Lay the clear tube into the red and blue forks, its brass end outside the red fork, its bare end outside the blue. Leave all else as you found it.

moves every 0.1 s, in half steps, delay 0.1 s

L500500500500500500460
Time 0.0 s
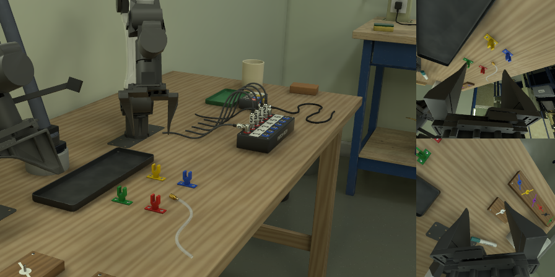C520 R441600480538592491549472418075 L473609556506589455600497508075

L502502490501492506460
L505508477503478515463
L513514458507456526500
L523518439510430539500
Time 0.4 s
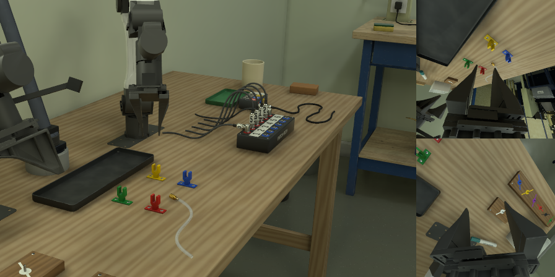C520 R441600480538592491549472418075 L473610555506590457599499511033

L529518429508410549500
L530520427509398555500
L526524426510392559500
L525526421510390561500
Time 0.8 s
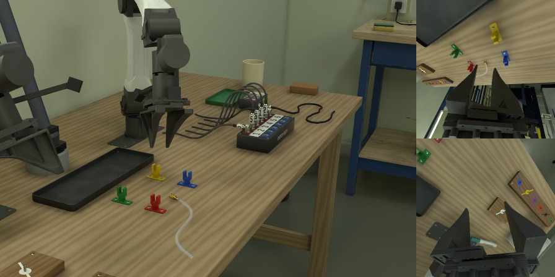C520 R441600480538592491549472418075 L480613545505593462587515547033

L526524416509388563500
L528522414509386563500
L531520412511386566500
L531520412513386566500
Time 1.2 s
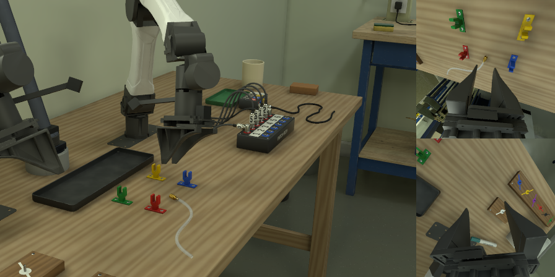C520 R441600480538592491549472418075 L486618533499594466548530582033

L531522411514388568500
L531524412516388571500
L528526414517388573500
L524528413519388574500
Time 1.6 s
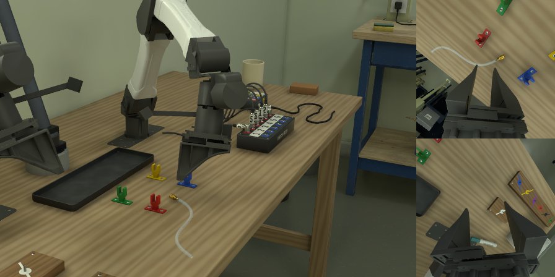C520 R441600480538592491549472418075 L492621520490594467495533594033

L520530414522394572500
L511530417522402570500
L505526429522416562500
L497522444521432554500
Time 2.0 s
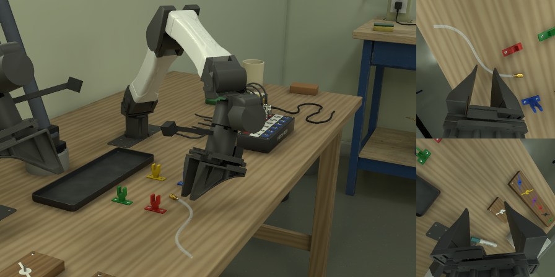C520 R441600480538592491549472418075 L496626508478591466446518582033

L492516461518450543500
L489512473514466532500
L489510485510478522500
hold
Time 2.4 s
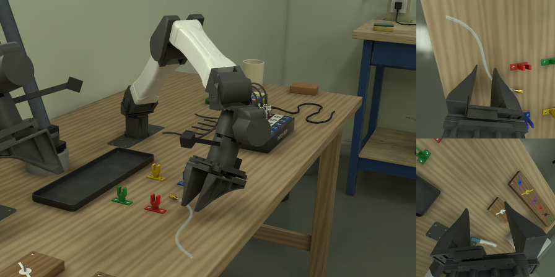C520 R441600480538592491549472418075 L496627502471589465427503568033

hold
hold
L491512496
L487528495
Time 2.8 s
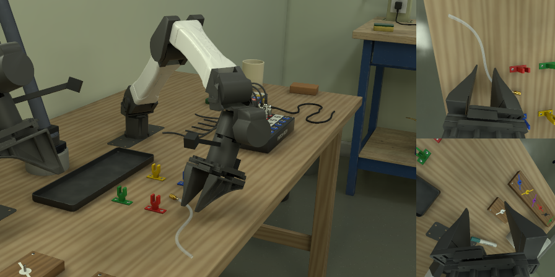C520 R441600480538592491549472418075 L496627502470589465424500565033

L483546494502498509500
L479556492
L478564489502498511500
L477566491
L481560492502498509500
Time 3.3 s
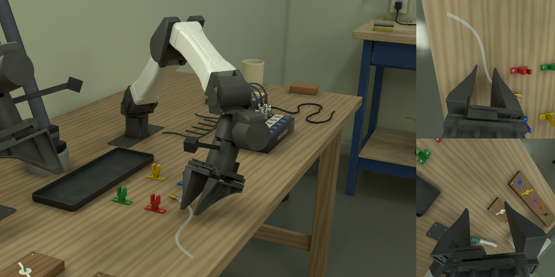C520 R441600480538592491549472418075 L495630501470589465424500565033

L485552495
L487544495
L486540497501498506500
hold
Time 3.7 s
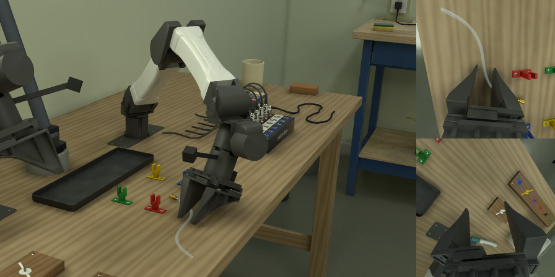C520 R441600480538592491549472418075 L494633501469588465423498564033

hold
L488540499504500503473
hold
hold
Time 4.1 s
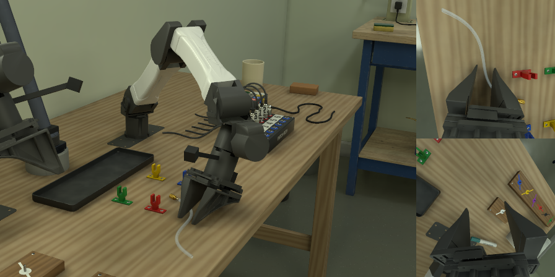C520 R441600480538592491549472418075 L495633500468587463423498564025

L489540502506498501497
L491532502
L496484497502498500500
L499436496497500495500
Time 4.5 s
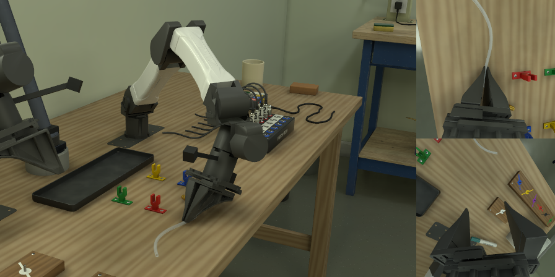C520 R441600480538592491549472418075 L494633500467587463423498564004

L497412505494514482500
L494396517489530465508
L493386525474554439500
L490384529462576416500
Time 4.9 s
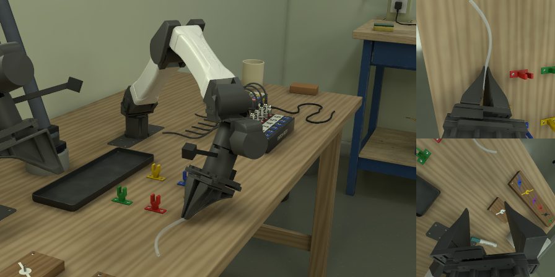C520 R441600480538592491549472418075 L494630501468588465425499566005

L484392536459594402500
L481414543465602393500
L485432540474604390500
L491444541482604390500
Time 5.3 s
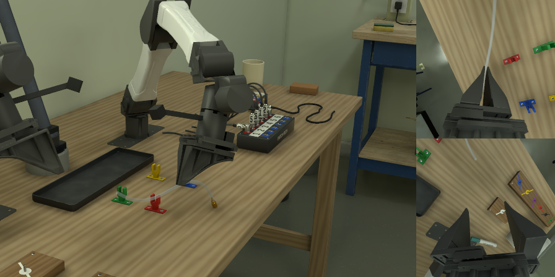C520 R441600480538592491549472418075 L490614506486590458457533584005

L496450550496604395500
L498452557507602397500
L501442551515600399500
L503440546523600401500
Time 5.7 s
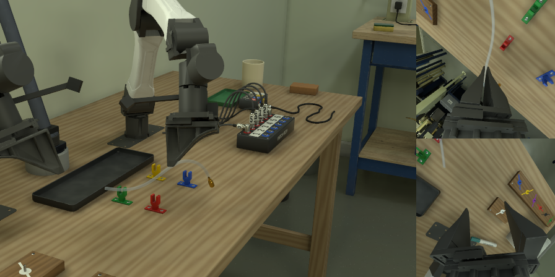C520 R441600480538592491549472418075 L486608511506589454517544588005

L505468546540600406500
L507494544555602412500
L511512545567602414500
L512532550579602417500
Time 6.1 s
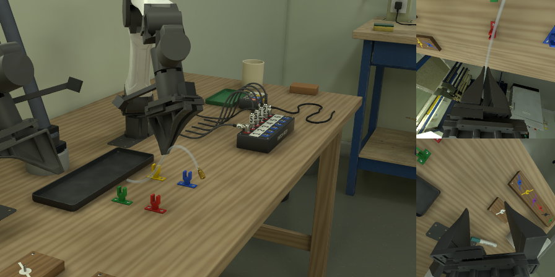C520 R441600480538592491549472418075 L484603515522587457568518571005

L512550552586598420500
L514552552589592427500
L517542546581582437500
L521530537570570447500
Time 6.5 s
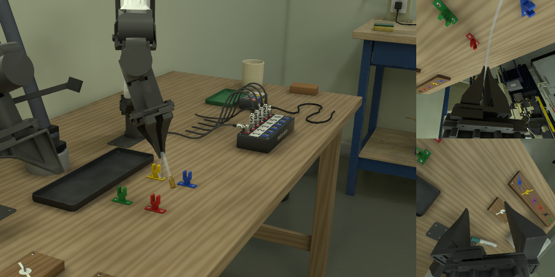C520 R441600480538592491549472418075 L482608520537589472591473532005

L522522529558554459500
L521520525548542467500
L518518520536530477500
L513516517528520483500
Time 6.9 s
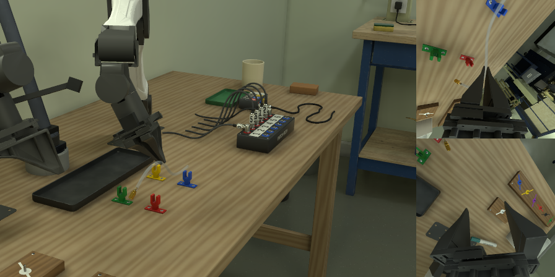C520 R441600480538592491549472418075 L482612523548586482587451496005

L509516514
hold
hold
hold
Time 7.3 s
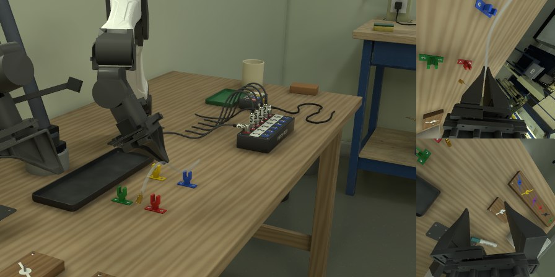C520 R441600480538592491549472418075 L484612524551585484584447488005

hold
L501516513
hold
hold
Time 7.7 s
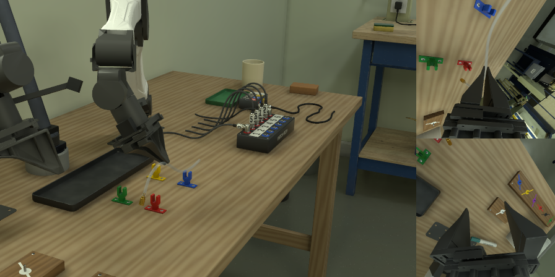C520 R441600480538592491549472418075 L484612524551585484584447487005

hold
hold
L500516508511496494500
L499516506512490492500
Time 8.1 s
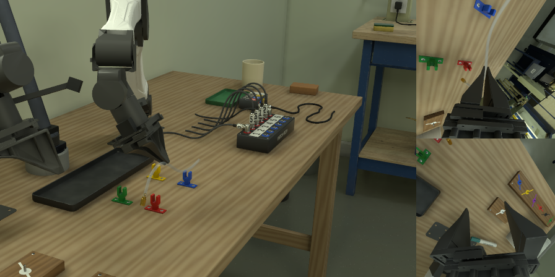C520 R441600480538592491549472418075 L484612524551585484584447487005

L499518506514486491500
L500514502512484490500
L499508506512486492500
L500504508510488492500
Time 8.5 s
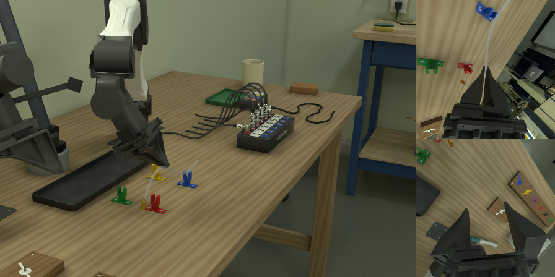C520 R441600480538592491549472418075 L484614524553584490584446488005

hold
L500502508
hold
hold
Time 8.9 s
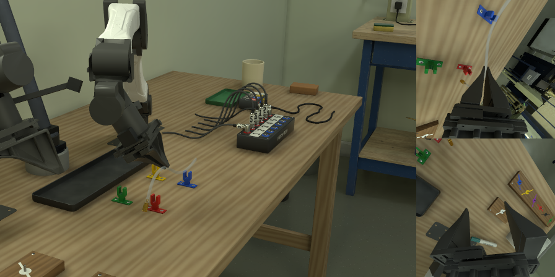C520 R441600480538592491549472418075 L484615524554584494583446490005

hold
hold
hold
hold
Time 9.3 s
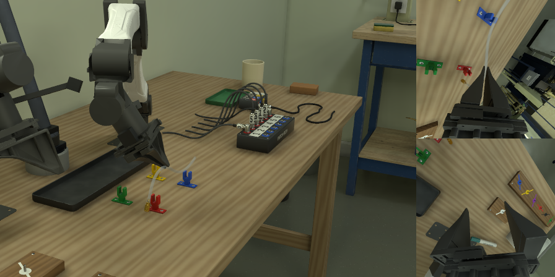C520 R441600480538592491549472418075 L484614525554584495583446490005

L501496496495500493500
L503492496490500490500
L506500499488500489500
L509512504490500490500
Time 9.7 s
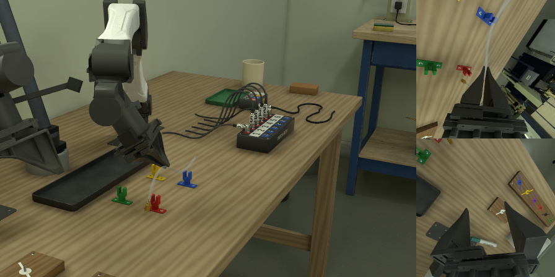C520 R441600480538592491549472418075 L484615525555583495583444490005

L513516505491504492500
L516522501491508492500
L518540504500510492500
L515558505506510491500
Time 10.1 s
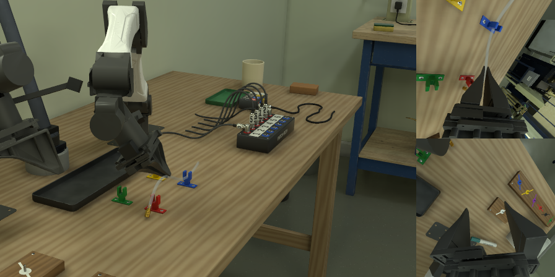C520 R441600480538592491549472418075 L485622528557582496581443488005

L514558503508508489500
L514554503512506490500
L510542502515504489500
L506528501514506491500
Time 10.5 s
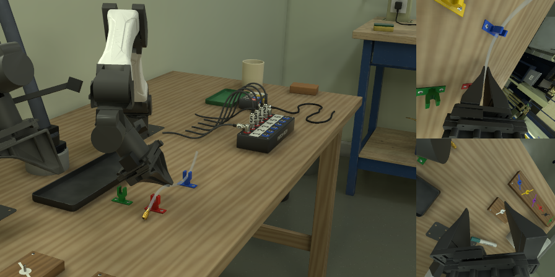C520 R441600480538592491549472418075 L486627529558581497580442484005

L499508496509518498500
L494490489501532504500
L493486486504556509500
L490482488505574513500
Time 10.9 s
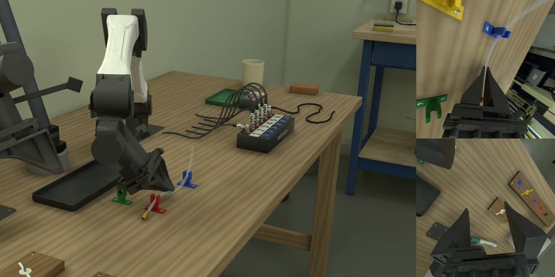C520 R441600480538592491549472418075 L486631530559581499578442475005

L492476480505582513500
L494478472503580513500
L494484470504566509500
L494492472503550507500
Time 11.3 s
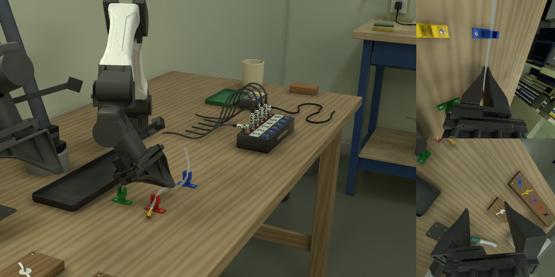C520 R441600480538592491549472418075 L486629531553584486569448449005

L493494474499534506500
hold
L492488478
hold
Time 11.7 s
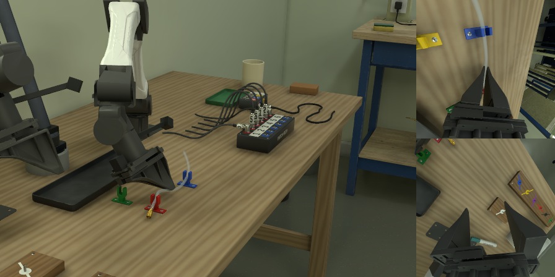C520 R441600480538592491549472418075 L486630531550585483561452436005

hold
hold
L492486480489506506524
hold
hold
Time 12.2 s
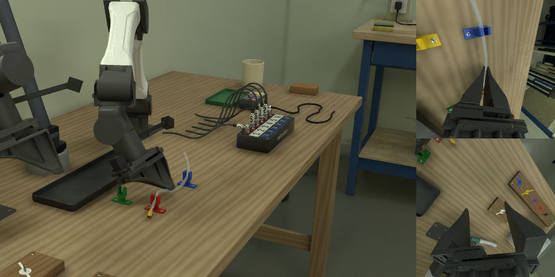C520 R441600480538592491549472418075 L486630531549585483560453435011

hold
L492482488
L489464496493500505500
L483440503495498503500
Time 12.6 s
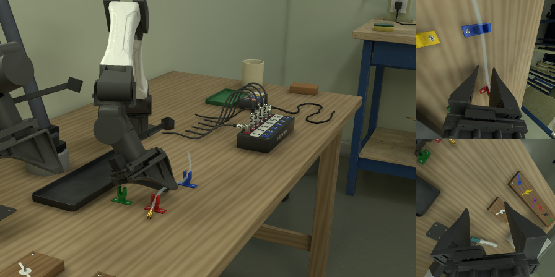C520 R441600480538592491549472418075 L486630530548586482560452435029

L476410509495496503500
L468380514494494501500
L464358515
L467356522492494498500
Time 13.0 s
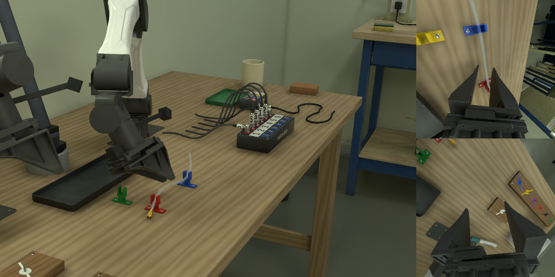C520 R441600480538592491549472418075 L484622530548586482560452436029

L476380528
L486412530501494496500
hold
hold
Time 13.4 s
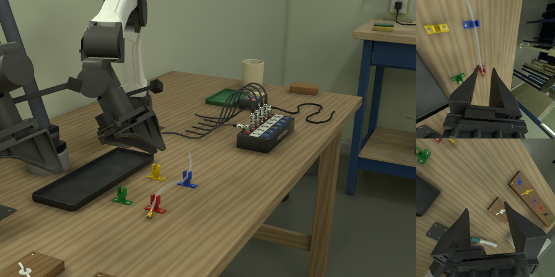C520 R441600480538592491549472418075 L480608531548585479561451438029

hold
hold
hold
hold
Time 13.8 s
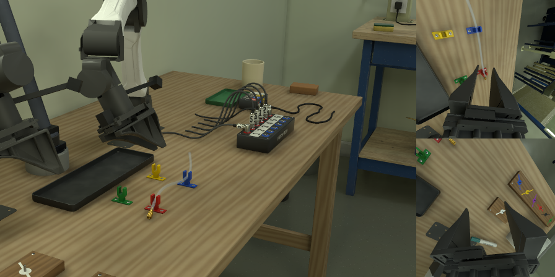C520 R441600480538592491549472418075 L480607533548586483562453437029

hold
hold
hold
hold
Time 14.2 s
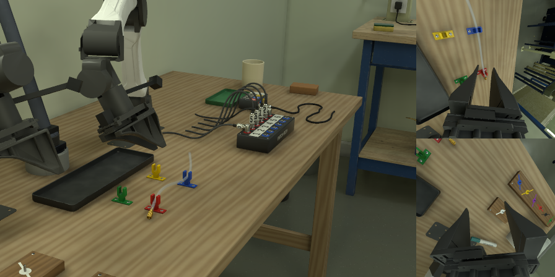C520 R441600480538592491549472418075 L480607534548586483562453437029

hold
hold
hold
hold
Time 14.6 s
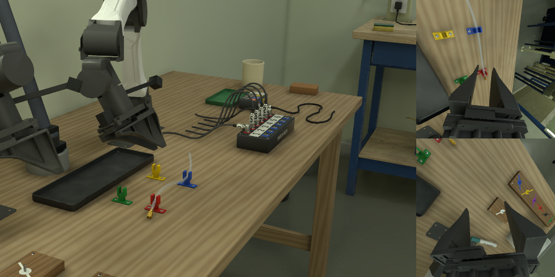C520 R441600480538592491549472418075 L480607534548586483562453437029

done
